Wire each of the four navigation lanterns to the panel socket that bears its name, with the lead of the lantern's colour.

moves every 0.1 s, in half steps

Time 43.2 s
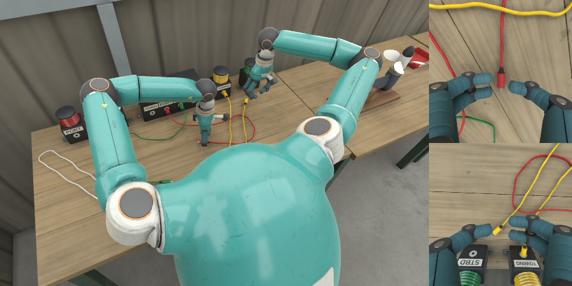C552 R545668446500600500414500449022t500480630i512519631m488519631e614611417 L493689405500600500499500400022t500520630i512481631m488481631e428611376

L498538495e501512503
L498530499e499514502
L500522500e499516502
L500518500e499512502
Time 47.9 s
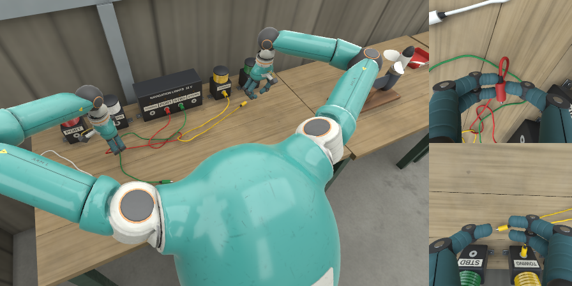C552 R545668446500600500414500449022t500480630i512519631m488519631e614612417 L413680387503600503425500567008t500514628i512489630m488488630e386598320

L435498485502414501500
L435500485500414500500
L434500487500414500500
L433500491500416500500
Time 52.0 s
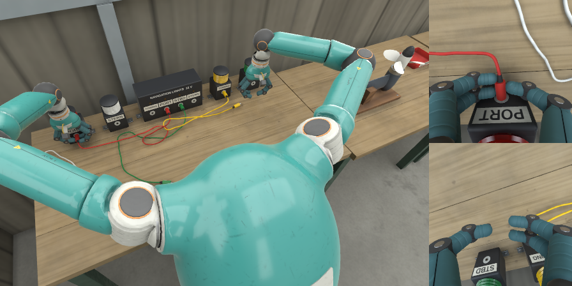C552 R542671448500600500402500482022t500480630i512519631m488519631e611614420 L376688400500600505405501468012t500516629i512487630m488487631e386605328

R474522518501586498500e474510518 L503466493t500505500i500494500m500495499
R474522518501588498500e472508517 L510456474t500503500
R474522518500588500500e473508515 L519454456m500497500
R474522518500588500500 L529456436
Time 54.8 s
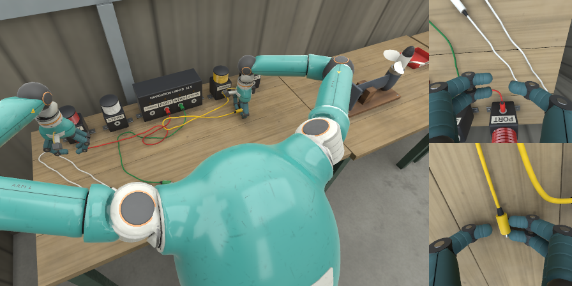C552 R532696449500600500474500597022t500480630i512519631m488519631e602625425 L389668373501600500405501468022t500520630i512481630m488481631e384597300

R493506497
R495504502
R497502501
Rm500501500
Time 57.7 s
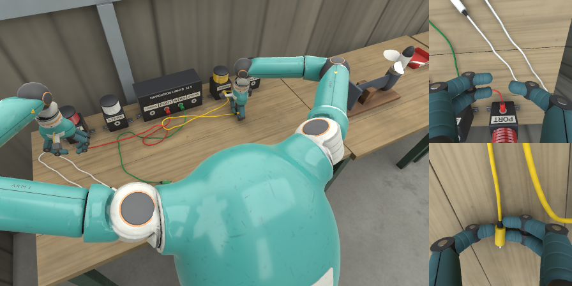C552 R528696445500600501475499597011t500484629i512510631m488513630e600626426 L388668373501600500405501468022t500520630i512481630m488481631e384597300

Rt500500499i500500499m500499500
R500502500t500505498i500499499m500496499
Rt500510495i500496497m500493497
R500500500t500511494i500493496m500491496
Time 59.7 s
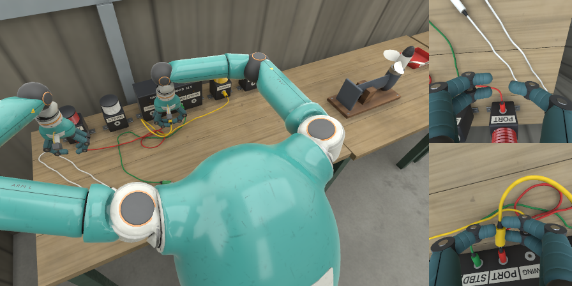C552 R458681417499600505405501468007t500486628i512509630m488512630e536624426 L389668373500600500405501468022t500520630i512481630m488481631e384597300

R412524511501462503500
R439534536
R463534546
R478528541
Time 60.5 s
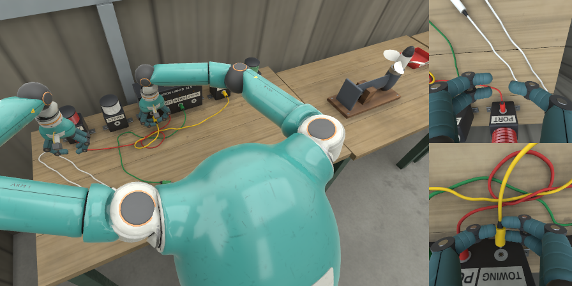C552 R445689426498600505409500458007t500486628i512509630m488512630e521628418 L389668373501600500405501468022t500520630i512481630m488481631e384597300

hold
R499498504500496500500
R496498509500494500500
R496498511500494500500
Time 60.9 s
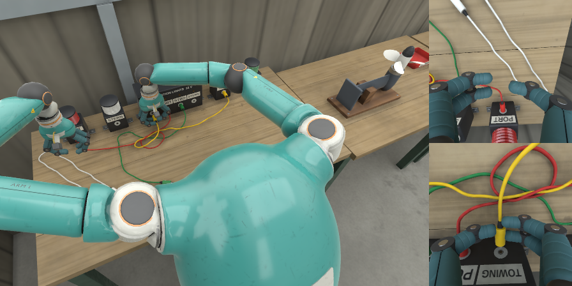C552 R445689427498600505411500455007t500486628i512509630m488512630e521628418 L388668373501600500405501468022t500520630i512481630m488481631e384597300

R496498509500494500500
R496500509
R496500509
R494500510
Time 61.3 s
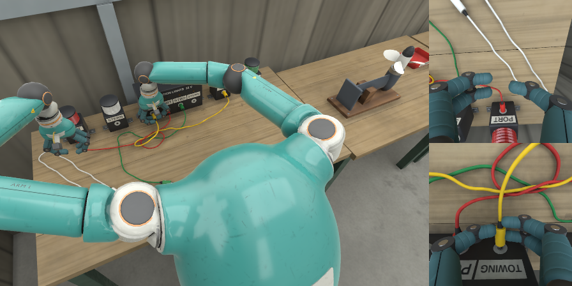C552 R444688429498600505412500453007t500486628i512509630m488512630e520628417 L388668373501600500405501468022t500520630i512481630m488481631e384597300

R494498510
R495498513
R494500515
R493500517
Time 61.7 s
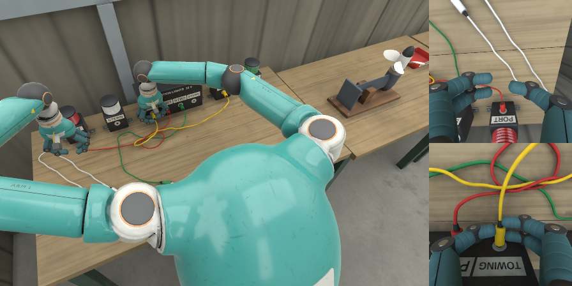C552 R443688430498600504412500453007t500486629i512509630m488512630e518628416 L389668373500600500405501468022t500520630i512481630m488481631e384597300

R493500519
R491498522
R492500525
R493500523
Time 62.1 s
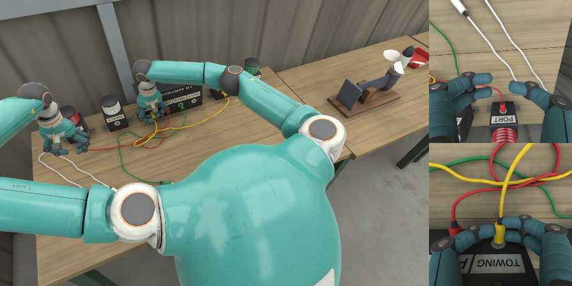C552 R442688431498600504412500453007t500486629i512510630m488511630e517628415 L389668372500600501405501468022t500520630i512481630m488481631e384597300

hold
hold
Rt500513493i500489494m500490495
R494500526t500515490i500487492m500488493
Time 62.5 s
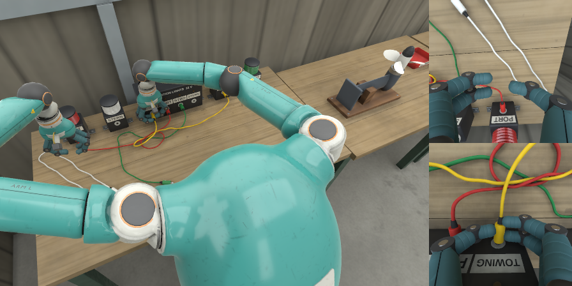C552 R442688431498600504412500453007t500486629i512510631m488511630e517628415 L389668372500600501405501468022t500520630i512481630m488481631e384597300

R491500529t500516490i500486492m500487493
hold
hold
hold
R494498526
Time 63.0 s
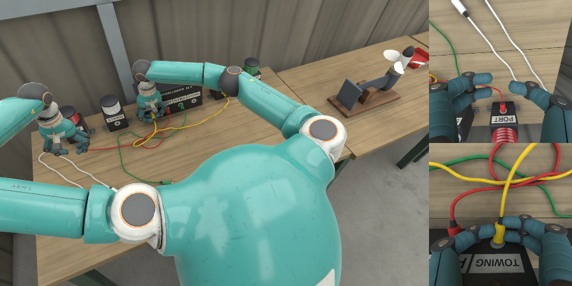C552 R442688431498600504412500453007t500486629i512510631m488510630e516628414 L389668372500600501405501468022t500520630i512481630m488481631e384597300

R496498522
R497500518
R501500513
R503498510
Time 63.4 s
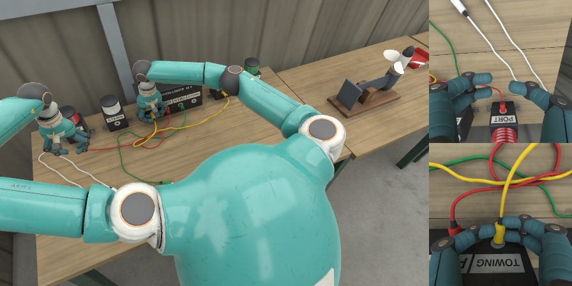C552 R442688431498600505412500453007t500486629i512510631m488510630e517628415 L389668372500600501405501468022t500520630i512481630m488481631e384597300

R503500508
R503500508
R505500510
R506500511
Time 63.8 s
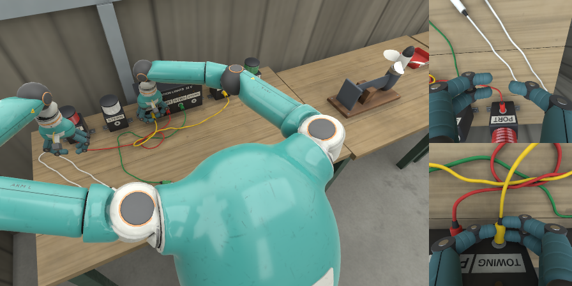C552 R443688431497600505412500453007t500487629i512510631m488511631e518628416 L388668373501600500405501468022t500520630i512481630m488481631e384597300

hold
R503500514
R500500517
R499500519
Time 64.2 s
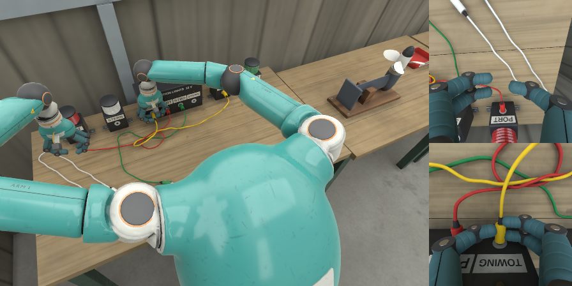C552 R443688431498600504412500452007t500487629i512510631m488511631e518628416 L389668372501600500405501468022t500520630i512481630m488481631e384597300

R499500523
R499502502500500500500
hold
hold
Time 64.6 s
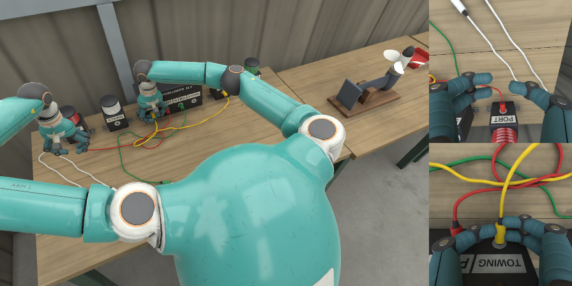C552 R443688431498600505412500452007t500487629i512510631m488511631e518628416 L389668373501600500405501468022t500520630i512481630m488481631e384597300

hold
hold
hold
hold
R497502507
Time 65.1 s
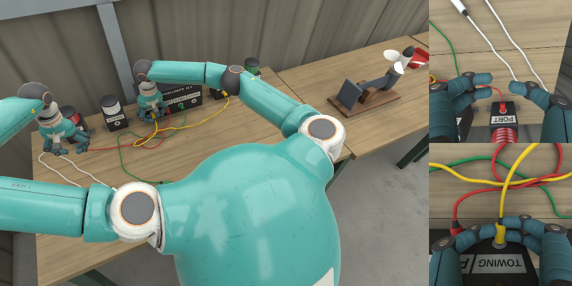C552 R443688431498600504412500452007t500487629i512510631m488511631e518628416 L389668373501600500405501468022t500520630i512481630m488481631e384597300

R496502511
R494500515
R493502517
R494502521
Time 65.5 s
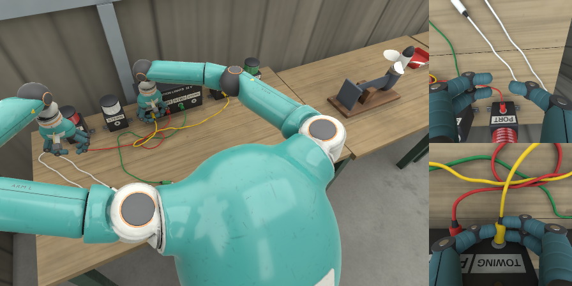C552 R443688431498600504412500452007t500487629i512510631m488511631e517628415 L389668372500600500405501468022t500520630i512481630m488481631e385597300

R493502523
R492500527
R491500529
hold
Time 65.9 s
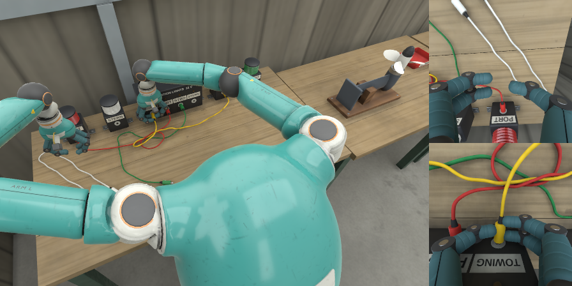C552 R442688431498600504413500452007t500487629i512511631m488510630e516628414 L389668372500600501405501468022t500520630i512481630m488481631e385597300

hold
hold
R494502528
R495502524
R497502518
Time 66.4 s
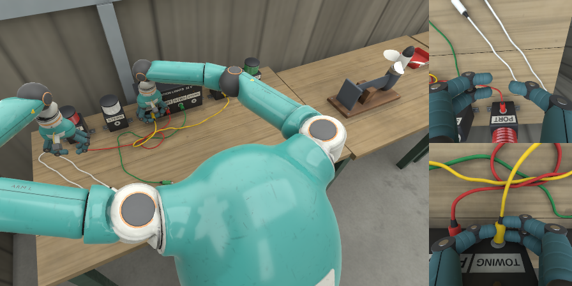C552 R442688431498600504412500452007t500487628i512510631m488510631e516628414 L389668372500600501405501468022t500520630i512481630m488481631e384597300

R499500514
R500500511
R503500510
R504502512
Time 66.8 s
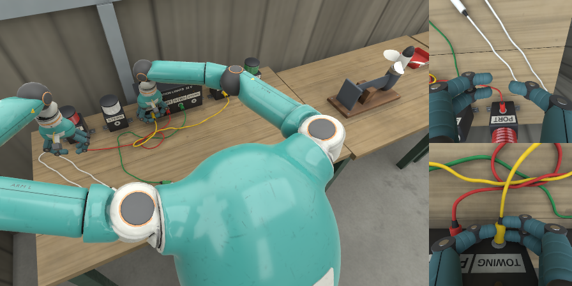C552 R443688431498600504412500452007t500487628i512510631m488511631e518628416 L388668373501600500405501468022t500520630i512481630m488481631e384597300

R503502514
R502502518
R499502519
R498502523
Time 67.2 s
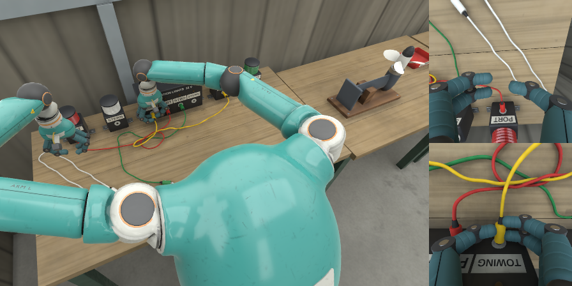C552 R443688431498600504413500451007t500487628i512510631m488511631e517629415 L389668372500600501405501468022t500520630i512481630m488481631e384597300

R497502525
R499502502500500500500
hold
hold
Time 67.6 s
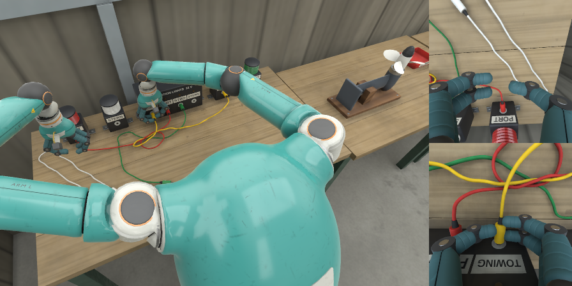C552 R443688431498600504413500451007t500487628i512510631m488511631e518629415 L389668373501600500405501468022t500520630i512481630m488481631e384597300

hold
hold
hold
R504502495500502500500
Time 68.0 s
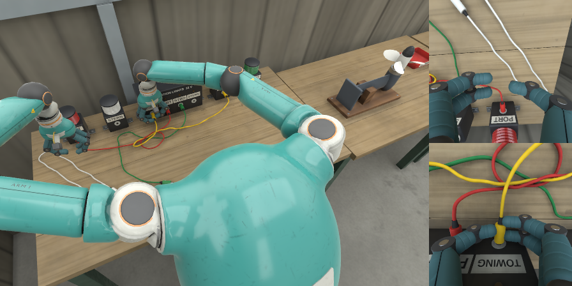C552 R443688431498600504413500452007t500487628i512510631m488511631e518629415 L389668373501600500405501468022t500520630i512481630m488481631e384597300

R508502484502504501500
R514504475500504500500
R516502474
R510500485t500512493i500488493m500489493
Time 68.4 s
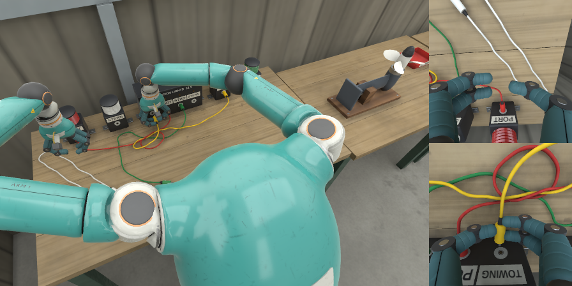C552 R445689426497600505412500453007t500487628i512510631m488511631e521629418 L389668373501600500405501468022t500520630i512481630m488481631e384597300

Rt500511494i500489494m500490494
hold
hold
hold
R497498503500496500500
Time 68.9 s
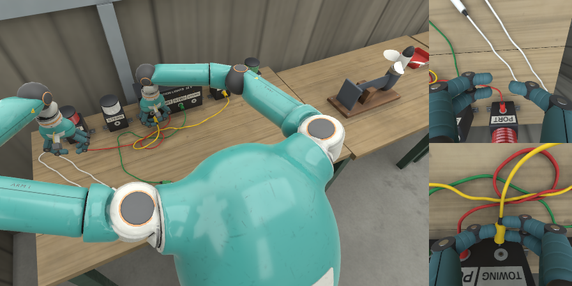C552 R445689426497600504411500453007t500487629i512510631m488511631e522630418 L388668373501600500405501468022t500520630i512481630m488481631e384597300

R495498509500494500500
R494498510500492500500
R495498509500492500500
R495498509500494500500
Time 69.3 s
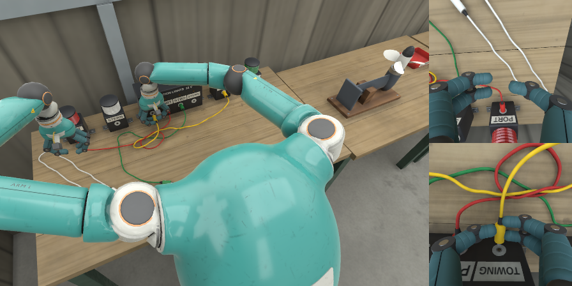C552 R444688428497600504414500449007t500487629i512510631m488511631e520629417 L388668373501600500405501468022t500520630i512481630m488481631e384597300

R494500510
R494500510
R496496511
R495494509
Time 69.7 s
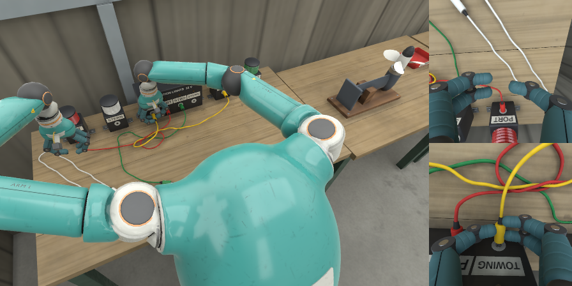C552 R443688430498600504415500448007t500487629i512510631m488511631e519629416 L389668373501600500405501468022t500520630i512481630m488481631e384597300

R494496510t500513493i500488493m500489494
R492498514t500514491i500486492m500487493
R493498517t500516490i500485491m500486492
R493498519
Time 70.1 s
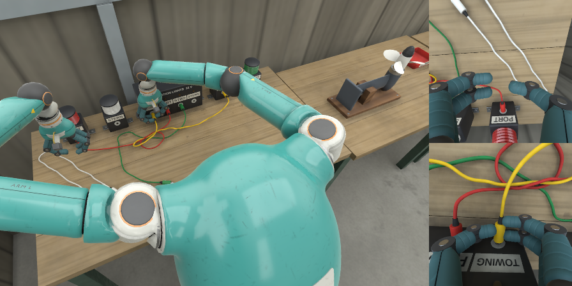C552 R443688431498600503415500448007t500487629i512510631m488510631e517629415 L389668373500600500405501468022t500520630i512481630m488481631e384597300

R491498522
R491498524
R491498524
hold
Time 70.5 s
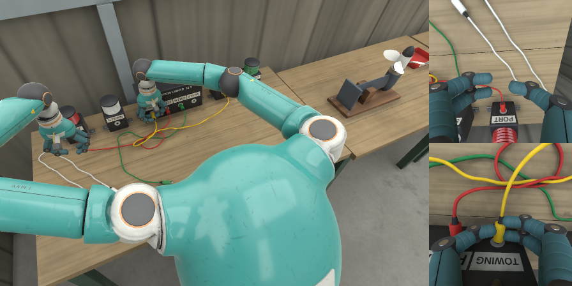C552 R442688431498600503415500447007t500486629i512510631m488510631e516629414 L389668372500600501405501468022t500520630i512481630m488481631e385597300

hold
hold
R492498527
R489498528
R491500524
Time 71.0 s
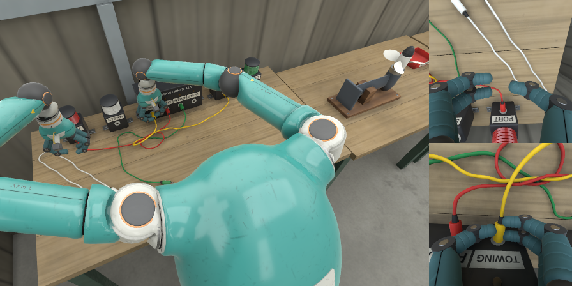C552 R442688432498600504415500447007t500486629i512510631m488510631e516629414 L389668372500600501405501468022t500520630i512481630m488481631e384597300

hold
hold
R490500526
R489500528
R488500530
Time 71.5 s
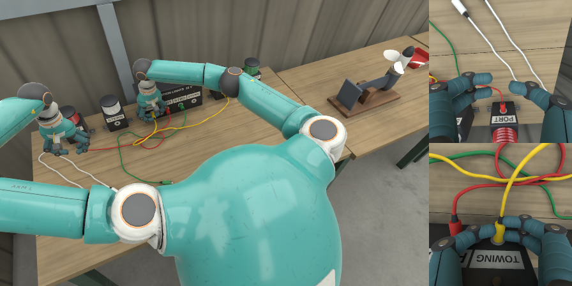C552 R442688432497600504415500447007t500486629i512510631m488510631e516629414 L389668372500600501405500468022t500520630i512481630m488481631e384597300

hold
hold
R494500515
R499500502t500511493i500490494m500493495
R500500500t500502498i500501498m500502498
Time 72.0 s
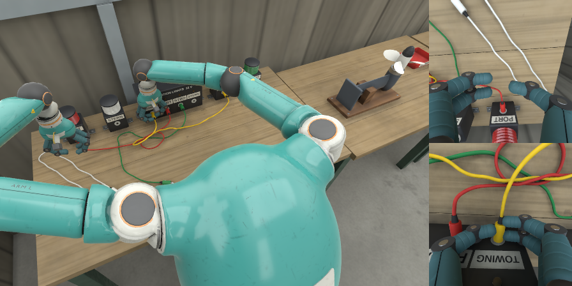C552 R442688432497600505415500448007t500486629i512510631m488510631e518629415 L389668373500600500405501468022t500520630i512481630m488481631e384597300

R498498499t500495500i500508499m500508499
R499480497t500494501i500509500m500509500
R502460490498498499500t500494501i500509500m500509501e503472503
R514452469i500504500m500504500
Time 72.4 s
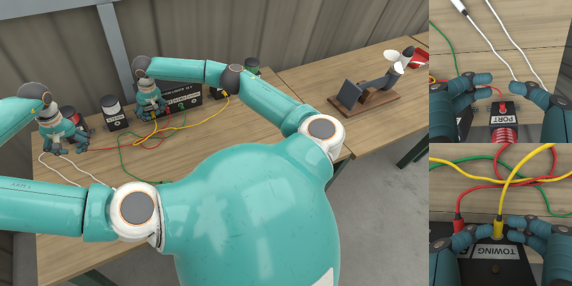C552 R442683431497600504415500447020t500481630i512518631m488518630e518626416 L388668373501600500405501468022t500520630i512481630m488481631e384597300

R527456446501502498500t500499500i500501500m500501500
R530468428501516498500
R527484418499536497500
R520498422496560499500
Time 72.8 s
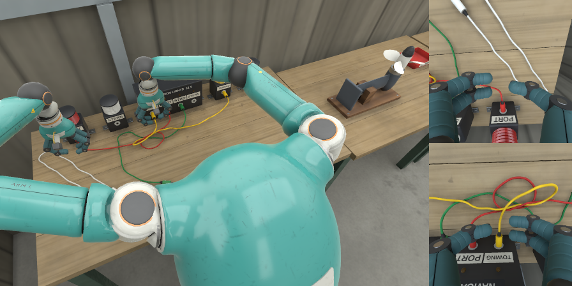C552 R448677416498600505409500459023t500480630i512519631m488519630e524623420 L389668373501600500405501468022t500520630i512481630m488481631e384597300

R513504434496578499500e496502499
R509506437497586497500
R508506436497590497500
R508506436498590499500
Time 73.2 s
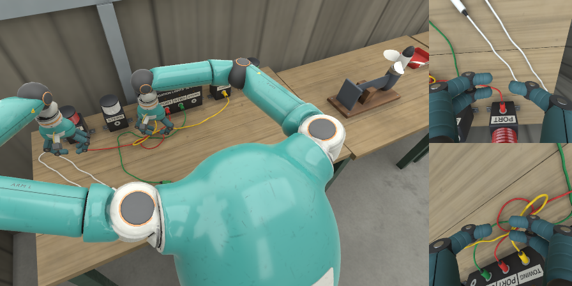C552 R451678401501600503402501521023t500480630i512519631m488519630e522625419 L388668373501600500405501468022t500520630i512481630m488481631e384597300

R509506437498588499500
R509506437498588499500
R509508437498588499500e488506491
R509508437498590499500
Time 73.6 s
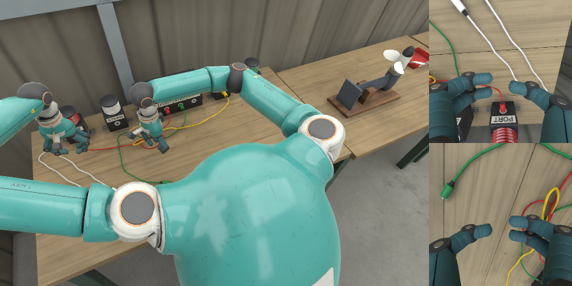C552 R452679389502600502430500571023t500480630i512519631m488519630e520627417 L389668373501600500405501468022t500520630i512481630m488481631e384597300

R509506437500590500500
R509508437500588500500
R508506441500586500500
R508506447500576500500
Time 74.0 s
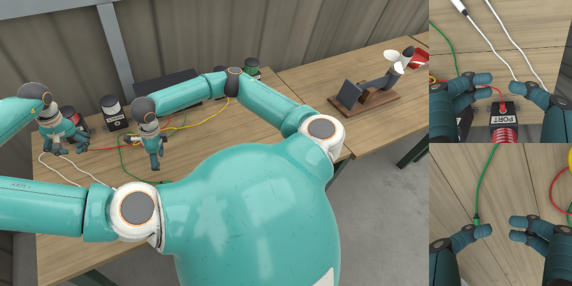C552 R455681373501600500497500600023t500480630i512519631m488519630e516630414 L388668373501600500405501468022t500520630i512481630m488481631e384597300

R506506453500564500500
R505504465500550500500
R503502475500536500500
R501502486500520500500
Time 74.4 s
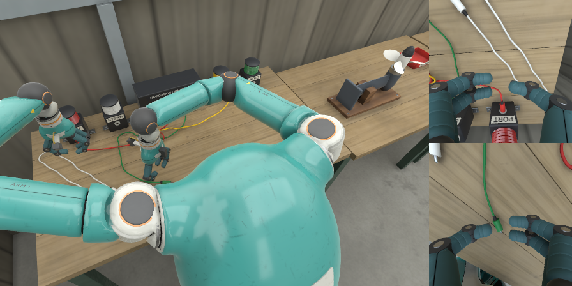C552 R456682365500600500536500593023t500480630i512519631m488519630e514631412 L388668373501600500405501468022t500520630i512481630m488481631e384597300

hold
R500500500500502500500
hold
hold
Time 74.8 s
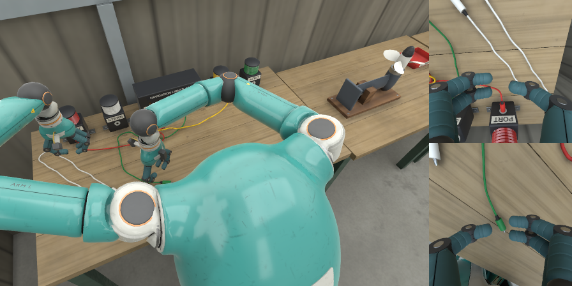C552 R456682364500600500539500592023t500480630i512519631m488519630e513632411 L388668373501600500405501468022t500520630i512481630m488481631e384597300

R508512497500476500500e505500504
R516526491499454502500e508506507
R519538490499452502500
R514544492500460500500
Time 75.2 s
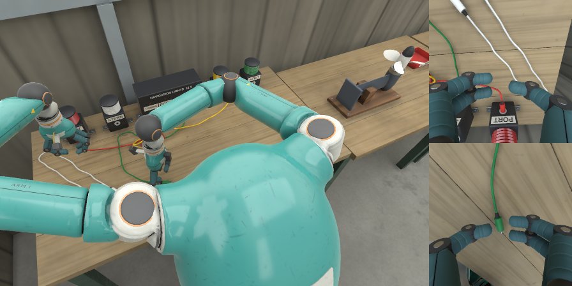C552 R459687363500600500514500599023t500480630i512519631m488519630e515633412 L388668373501600500405501468022t500520630i512481630m488481631e384597300

R508542495500476500500
R503540497
R500530500500498500500
R499522502
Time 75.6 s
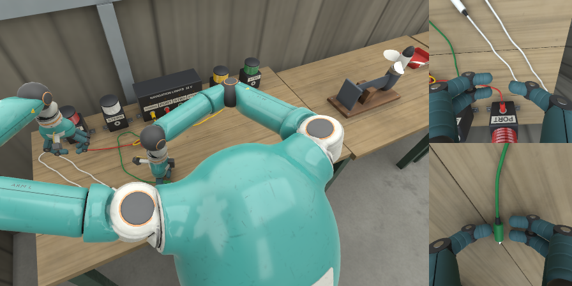C552 R460695362500600500503500600023t500480630i512519631m488519630e515638412 L388668373501600500405501468022t500520630i512481630m488481631e384597300

hold
R500502500
hold
hold
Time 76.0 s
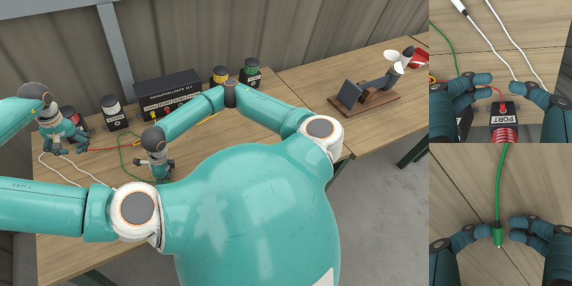C552 R460696362500600500503500600022t500480629i512519630m488519630e516639412 L389668373501600500405501468022t500520630i512481630m488481631e384597300

hold
Rm500500501
hold
hold
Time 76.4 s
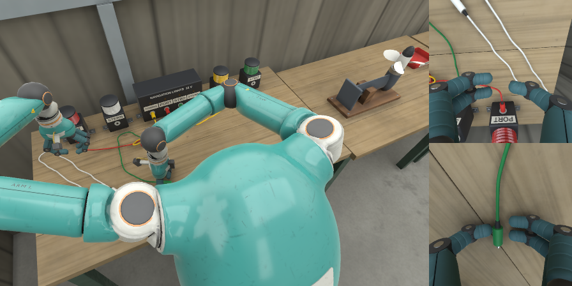C552 R460696362500600500503500600022t500480629i512519630m488519630e516639412 L389668373501600500405501468022t500520630i512481630m488481631e384597300

Ri500500501
Rt500504500i500497501m500497501
Rt500505500i500495500m500495500
Ri500495500m500495500
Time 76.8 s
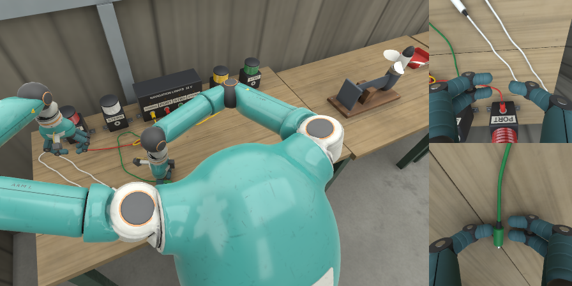C552 R460696362500600500503500600020t500481630i512518631m488518631e516639412 L389668373501600500405501468022t500520630i512481630m488481631e384597300

Rt500504500i500495500m500495500
Ri500495500m500495500
Rt500500501i500495500m500495500
Rt500498500i500495500m500501500
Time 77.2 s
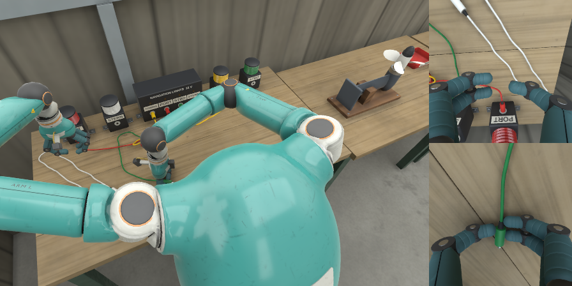C552 R460696362500600500503500600010t500485630i512512630m488513631e516639412 L389668373501600500405501468022t500520630i512481630m488481631e384597300

Rt500500499i500499500m500499500
Rt500506497i500497498m500495498
Rt500510494i500494496m500492496
R500500500t500512494i500492496m500491496
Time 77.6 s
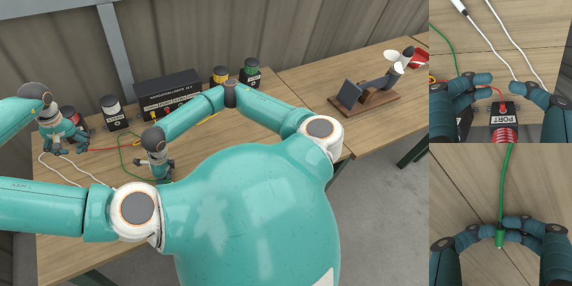C552 R460696362500600500503500600009t500485629i512510630m488512630e516639412 L389668373501600500405501468022t500520630i512481630m488481631e384597300

R500486500500498500500m500491496
R500466500500494500500
R504444506500484500500i500492496
R514434514500472500500m500490495
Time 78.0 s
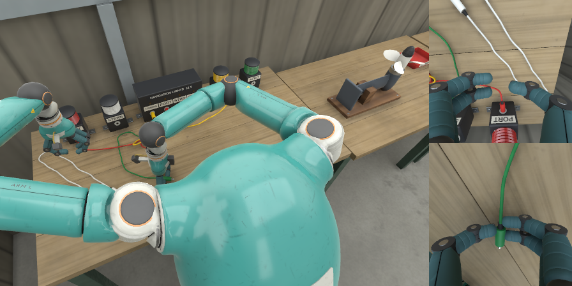C552 R460690363500600500497500600007t500487629i512510630m488512631e515635413 L388668373501600500405501468022t500520630i512481630m488481631e384597300

R540448539500462500500
R568472567501456498500
R583490586501452498500e597488559
R585496589500450500500e609490555
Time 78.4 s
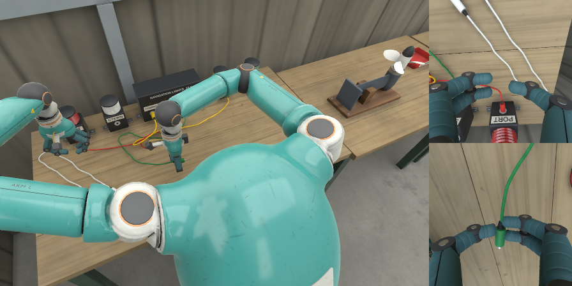C552 R470682373500600501470500595007t500487629i512510630m488512630e530630423 L388668373501600500405501468022t500520630i512481630m488481631e384597300

R586498587501450498500e615494547
R587500585501452498500e617494537
R586498587501450498500
R586500587501450498500
